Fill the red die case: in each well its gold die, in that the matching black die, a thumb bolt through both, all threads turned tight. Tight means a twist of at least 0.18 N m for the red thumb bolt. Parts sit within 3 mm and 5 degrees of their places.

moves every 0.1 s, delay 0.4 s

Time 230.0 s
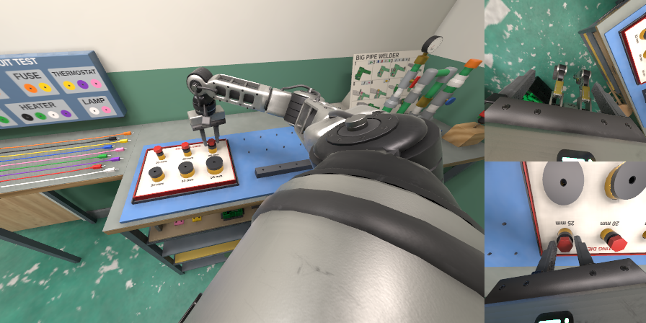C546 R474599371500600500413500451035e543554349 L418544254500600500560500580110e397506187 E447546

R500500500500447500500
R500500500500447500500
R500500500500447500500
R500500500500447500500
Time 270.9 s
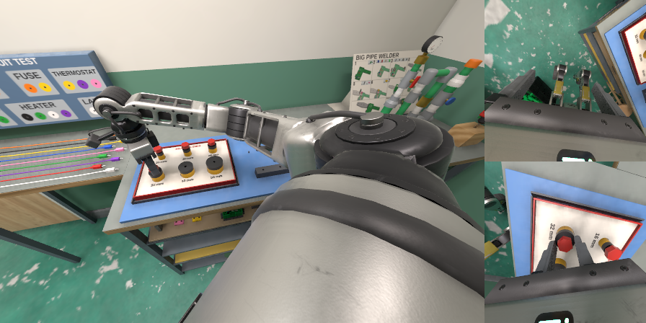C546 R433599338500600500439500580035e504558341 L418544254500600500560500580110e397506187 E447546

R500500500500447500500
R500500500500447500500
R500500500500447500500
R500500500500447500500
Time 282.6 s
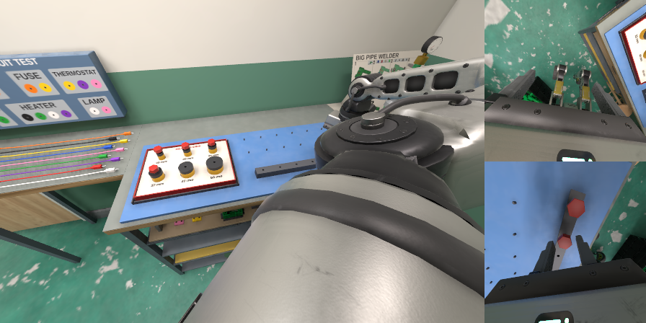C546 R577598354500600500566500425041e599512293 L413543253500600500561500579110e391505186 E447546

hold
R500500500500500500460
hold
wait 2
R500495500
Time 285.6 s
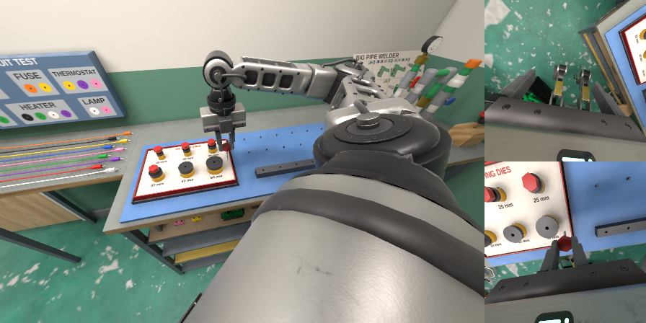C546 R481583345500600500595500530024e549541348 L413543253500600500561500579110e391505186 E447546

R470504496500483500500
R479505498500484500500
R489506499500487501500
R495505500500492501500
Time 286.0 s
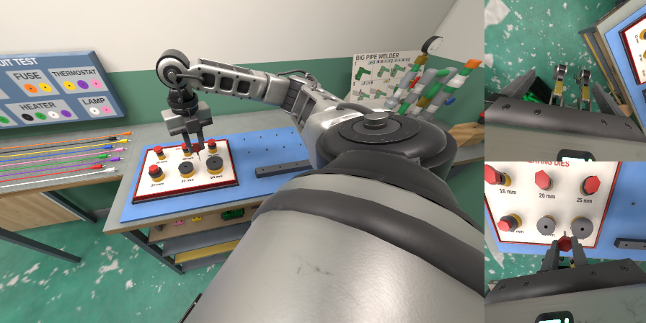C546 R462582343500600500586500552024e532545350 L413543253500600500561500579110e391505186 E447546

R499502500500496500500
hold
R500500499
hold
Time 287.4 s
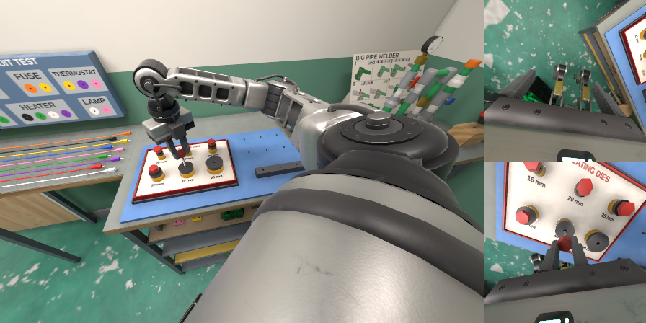C546 R452586341500600500568500573024e522547349 L413543253500600500561500579110e391505186 E447546

R500513501
R500512500
R500509500
R500506500
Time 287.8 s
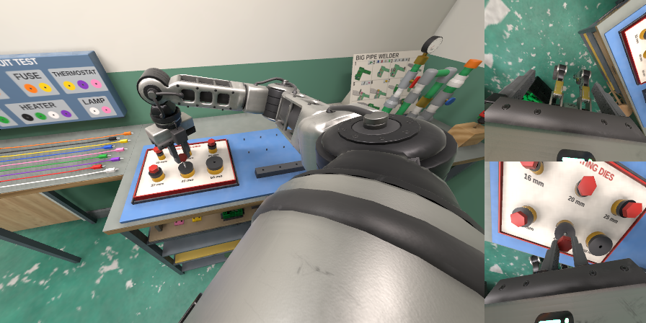C546 R452592341500600500568500573024e523549348 L413543253500600500561500579110e391505186 E447546

R500504500
hold
R501501500
hold
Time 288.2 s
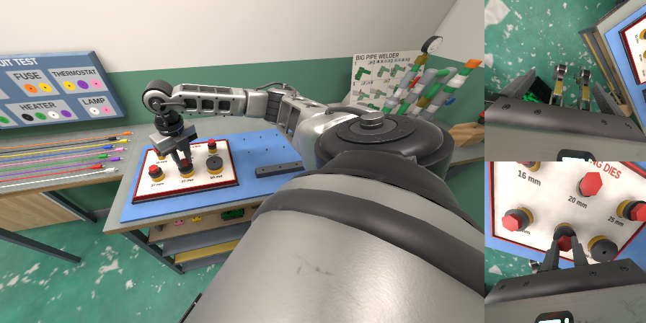C546 R452596341500600500568500573024e523551348 L413543253500600500561500579110e391505186 E447546

R501501500500504500500
R500501500500523500500
R500501500500543500500
R500501500500552500500
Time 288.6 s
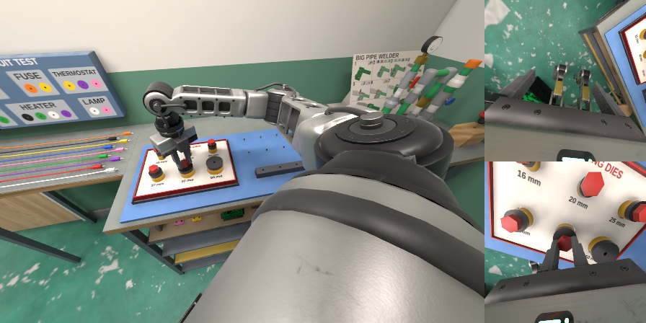C546 R452597342500600500568500573024e523551348 L413543253500600500561500579110e391505186 E447546

R500500500500554500500
R500500500500555500500
R500500500500555500500
R500500501500554500500
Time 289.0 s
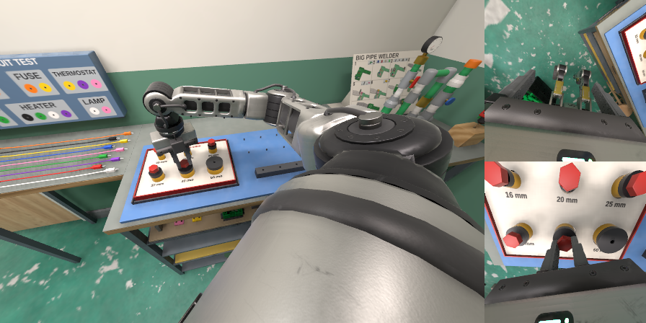C546 R452597341500600500593500538024e523552348 L413543253500600500561500579110e391505186 E447546

R500500501500554500500
R500500501500554500500
R500500501500554500500
R500499501500554500500
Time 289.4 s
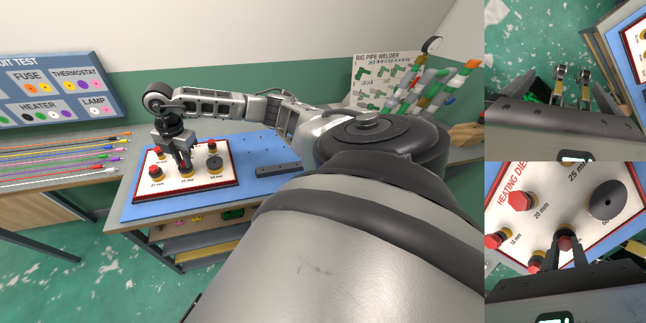C546 R452597341500600500591500458024e523554347 L413543253500600500561500579110e391505186 E447546

R501499501500554500500
R501499501500554500500e500501500
R501499501500554500500e501495502
R501499501500554500500
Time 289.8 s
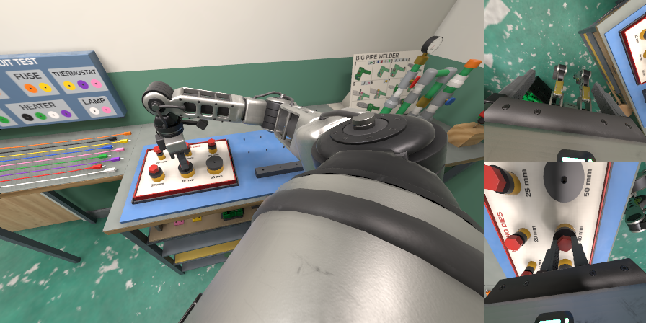C546 R452597342500600500532500405024e522556346 L413543253500600500561500579110e391505186 E447546

R501499500500554500500
R501499500500554500500e500501500
R501498500500554500500e501495502
R501498500500554500500
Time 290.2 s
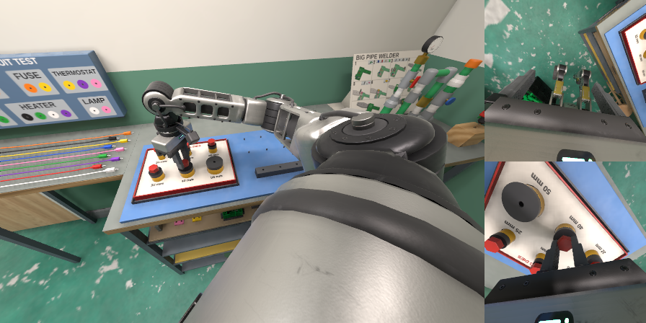C546 R456598343500600500453500412024e527557348 L418544254500600500560500580110e397506187 E447546

R501498500500553500500
R501498500500553500500e500497501
R501498500500554500500
R501498500500554500500
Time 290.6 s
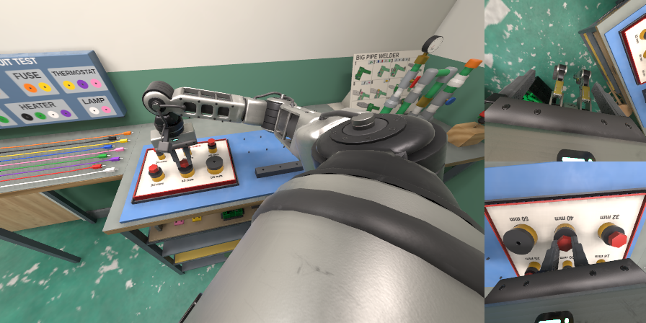C546 R456598343500600500401500484024e527557348 L418544254500600500560500580110e397506187 E447546

R501498500500550500500e498502499
R500498500500532500500
hold
hold
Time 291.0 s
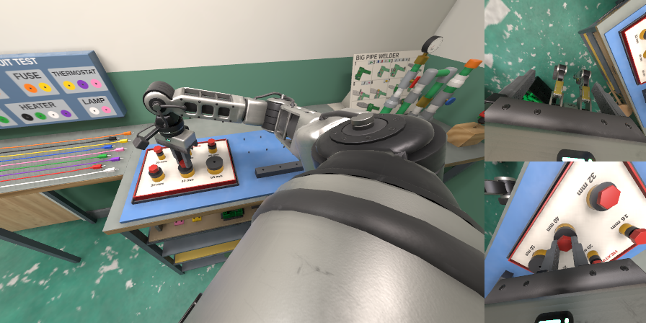C546 R456598343500600500420500560024e527558348 L418544254500600500560500580110e397506187 E447546

hold
R500498500500500500511
hold
hold
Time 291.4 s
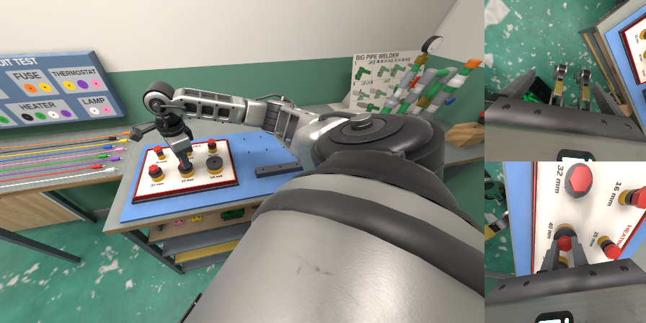C546 R456598343500600500440500580024e527558348 L418544254500600500560500580110e397506187 E447546

hold
R500500500500488500500
R500500499500466500500
R500500499500452500500
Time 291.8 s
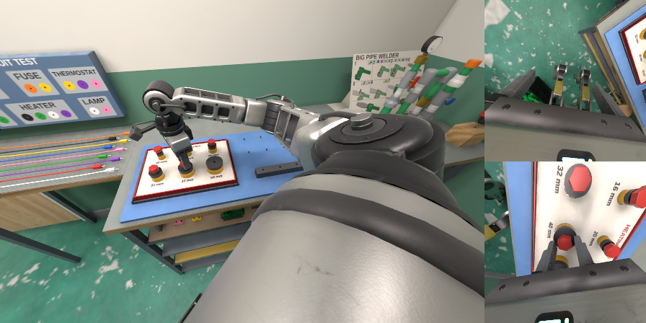C546 R456598343500600500440500580035e527558348 L418544254500600500560500580110e397506187 E447546

R500500500500448500500
R500500500500447500500
R500501500500447500500
R500500500500447500500
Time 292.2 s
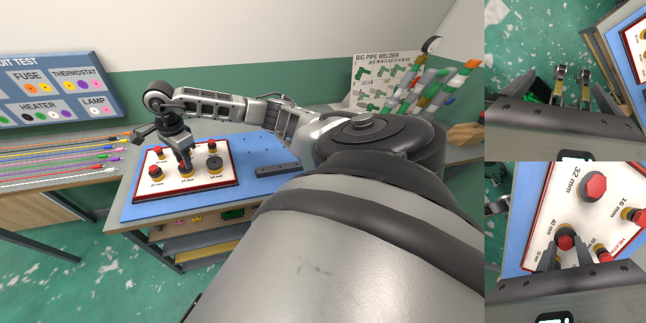C546 R456598343500600500412500548035e527557348 L418544254500600500560500580110e397506187 E447546

R500500500500446500500
R500500500500446500500
R500501500500447500500
R500500500500447500500
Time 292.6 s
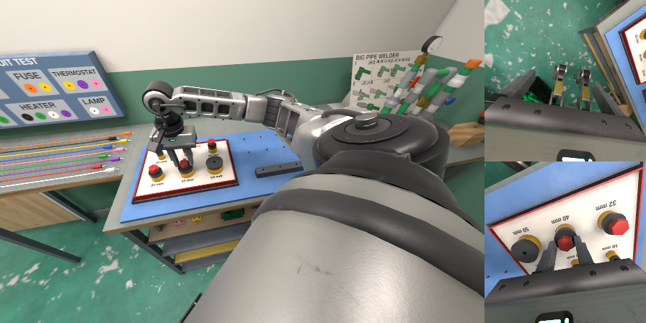C546 R456598343500600500402500480035e527555349 L418544254500600500560500580110e397506187 E447546

R500500500500447500500
R500500500500447500500
R500500500500447500500
R500500500500447500500
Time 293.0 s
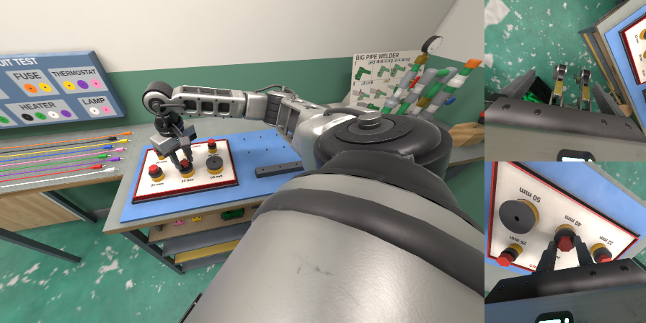C546 R456598343500600500456500410035e527553350 L418544254500600500560500580110e397506187 E447546

R500500500499447500500
R500501500499447500500
R500500501500447500500
R500500501500446500500
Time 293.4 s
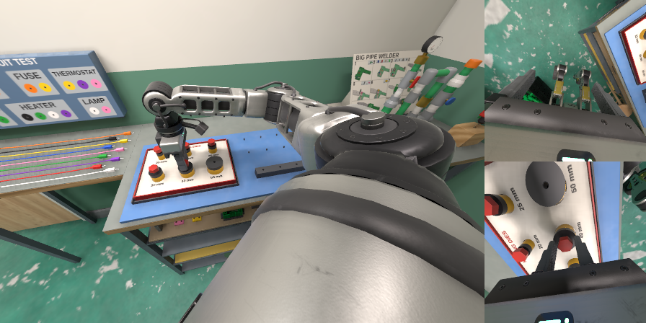C546 R456598343500600500534500406035e528551350 L418544254500600500560500580110e397506187 E447546

R500500500500446500500
R500500500500447500500
R500500499500447500500
R500500500500447500500
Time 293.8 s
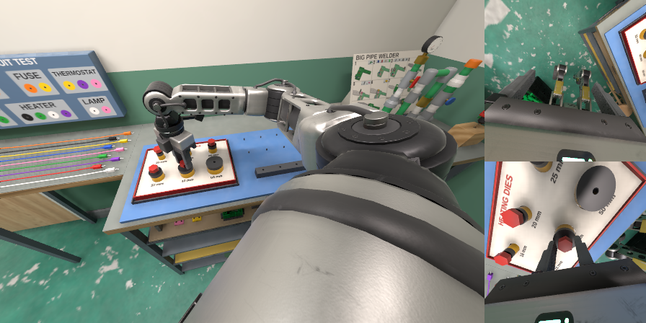C546 R456598343500600500591500459035e528549350 L418544254500600500560500580110e397506187 E447546

R500500500500447500500
R500501500500447500500
R500501500500447500500
R500500500500459500500
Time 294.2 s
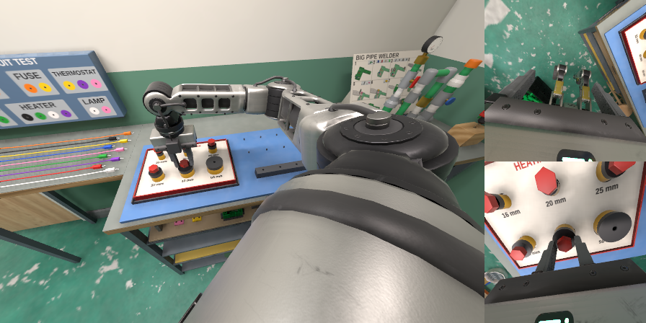C546 R456598343500600500596500528035e528548351 L418544254500600500560500580110e397506187 E447546

R500499500500480500500
R500500500
hold
hold
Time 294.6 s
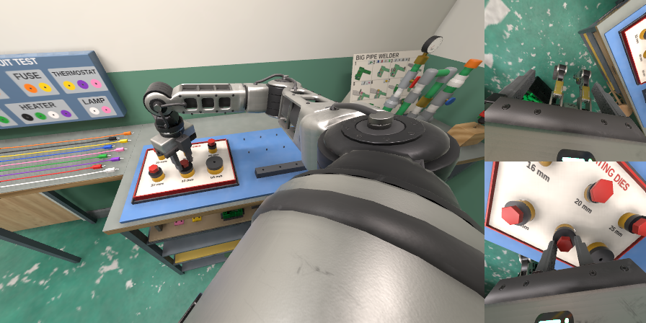C546 R456598343500600500548500588035e528547351 L418544254500600500560500580110e397506187 E447546

R500500500500500500465
hold
hold
hold
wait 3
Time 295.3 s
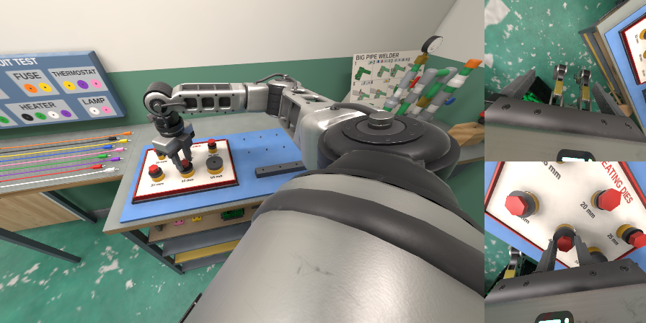C546 R456598343500600500539500592035e528547351 L418544254500600500560500580110e397506187 E447546

hold
R500500500500512500500
R500500500500533500500
R500500500500548500500
R500500501500553500500
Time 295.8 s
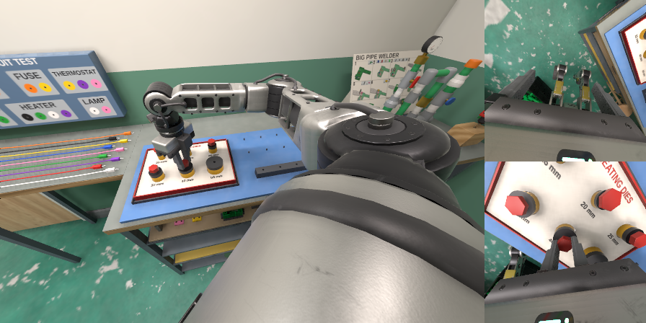C546 R456598343500600500539500592024e528547351 L418544254500600500560500580110e397506187 E447546

R500500501500553500500
R500500501500553500500e500500500
R500500501500553500500
R500500501500553500500
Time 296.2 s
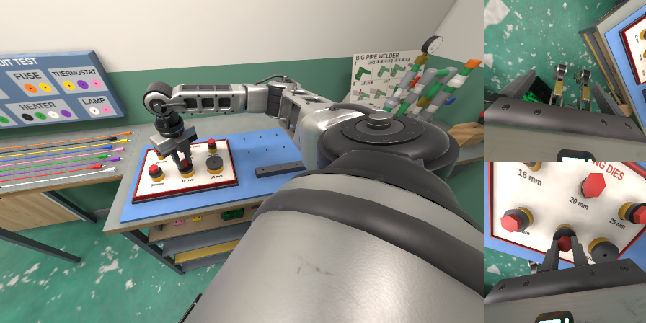C546 R456598343500600500580500560024e528548351 L418544254500600500560500580110e397506187 E447546

R500500501500553500500
R501500501500554500500
R501500501500554500500
R501500501500553500500
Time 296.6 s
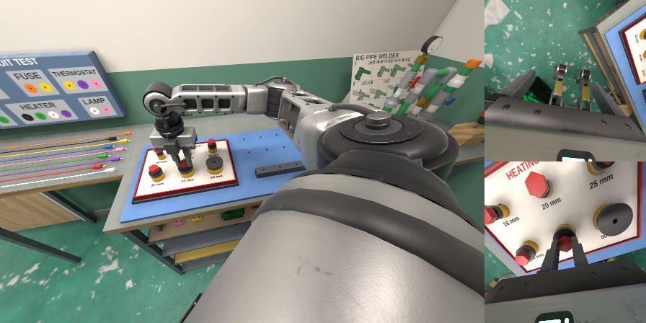C546 R456599343500600500600500494024e528549351 L418544254500600500560500580110e397506187 E447546

R501500501500553500500
R501500500500553500500
R501500500500553500500
R501500500500553500500
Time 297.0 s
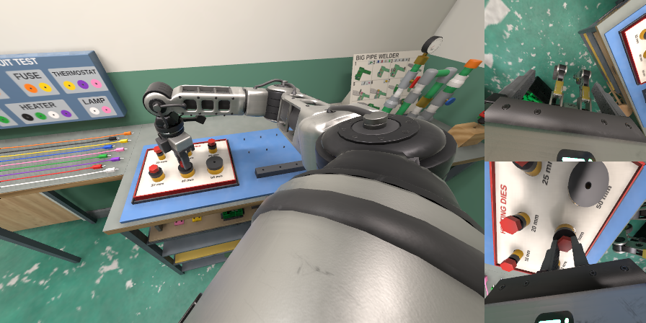C546 R456599343500600500557500418024e528551350 L418544254500600500560500580110e397506187 E447546

R501500500500553500500
R501500500500553500500
R501500500500553500500
R501500500500554500500
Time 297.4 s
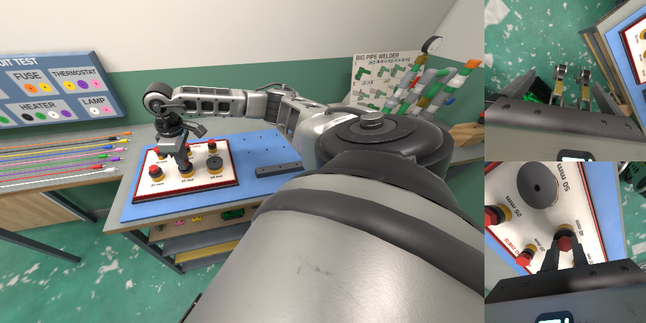C546 R456599343500600500481500402024e528553350 L418544254500600500560500580110e397506187 E447546

R501500500500554500500
R501500500500553500500
R501500500500553500500
R500500500500553500500
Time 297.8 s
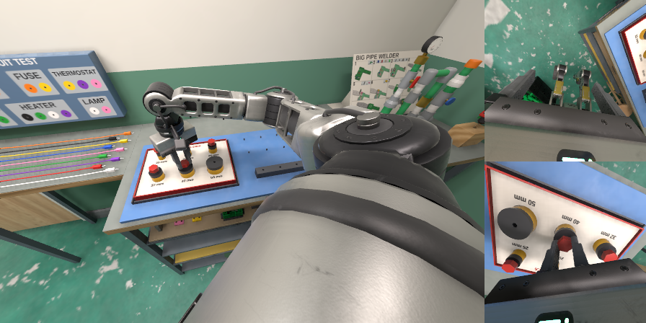C546 R456599343500600500422500438024e527554349 L418544254500600500560500580110e397506187 E447546

R500500500500553500500e500503499
R500500500500553500500
R500500500500541500500
R500500500500520500500
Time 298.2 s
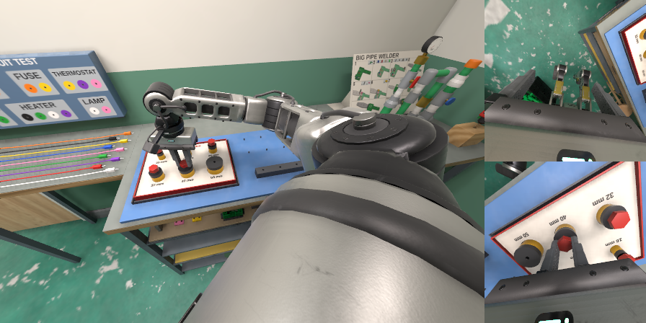C546 R456599343500600500403500523024e527557348 L418544254500600500560500580110e397506187 E447546

hold
hold
R500500500500500500511
hold
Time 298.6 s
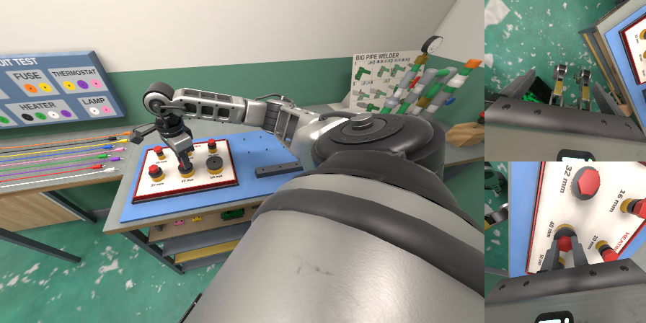C546 R456599343500600500438500578024e527559348 L418544254500600500560500580110e397506187 E447546

hold
hold
R500500500500496500500
R500500500500477500500
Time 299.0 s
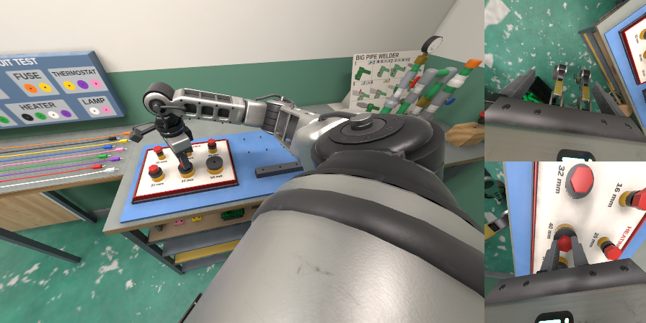C546 R456599343500600500439500579025e527559348 L418544254500600500560500580110e397506187 E447546

R500500500500458500500
R500500500500449500500
R500500500500447500500
R500500500500447500500
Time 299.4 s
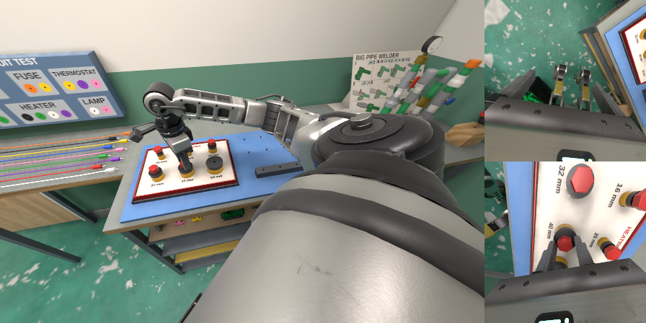C546 R456599343500600500434500575035e527558348 L418544254500600500560500580110e397506187 E447546

R500499500500447500500
R500500500500446500500
R500500500500446500500
R500500500500447500500
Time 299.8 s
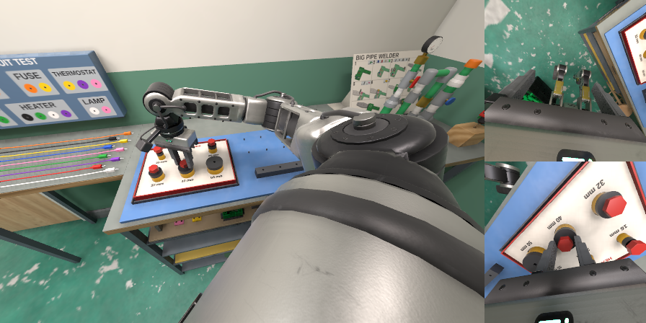C546 R456599343500600500400500508035e527556349 L418544254500600500560500580110e397506187 E447546

R500500500500447500500
R500500500500447500500
R500500500500447500500
R500500500500447500500
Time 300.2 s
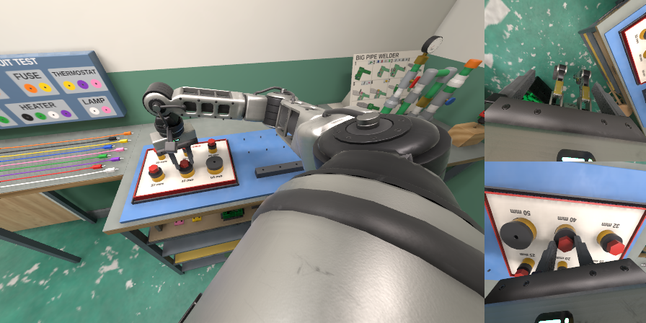C546 R456599343500600500425500434035e527553349 L418544254500600500560500580110e397506187 E447546

R500500500500447500500
R500500500499447500500
R500500500499447500500
R500500501500447500500
